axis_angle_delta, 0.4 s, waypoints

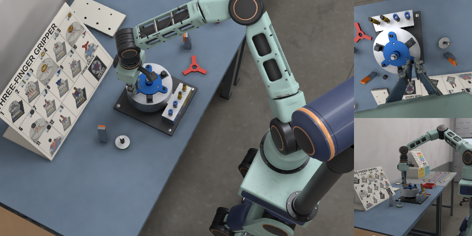R 549 -3 134, 0 -1 -100, -14 99 -1, 9. Base. Camera 49 682 1849, 17 -35 -92, -89 -47 1

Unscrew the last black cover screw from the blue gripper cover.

position: 0.0 0.0 0.0; rotation: -0.05 0.04 -1.00 0.1; gripper: 2.4
base: 0.0 0.0 0.0
